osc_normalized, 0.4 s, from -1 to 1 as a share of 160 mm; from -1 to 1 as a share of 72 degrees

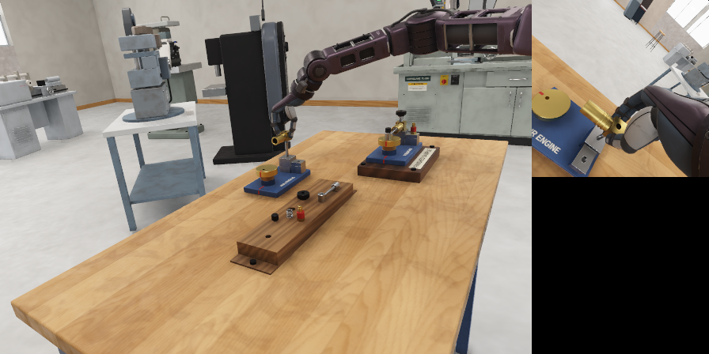R 612 -436 126, 3 7 -100, 92 -40 0, 18, tips 13 19 104, 19 50 106, 6 50 105, -9 36 47, -18 35 43. Camera 504 569 379, 16 -92 -35, -99 -13 -10

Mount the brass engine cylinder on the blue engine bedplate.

[0.000, 0.002, -0.061, 0.000, 0.000, 0.000, 0.90, 0.000, 0.000, 0.000, 0.000, 0.000, 0.000, 0.000, 0.000, 0.000, 0.000, 0.000, 0.000, 0.000, 0.000, 0.000]
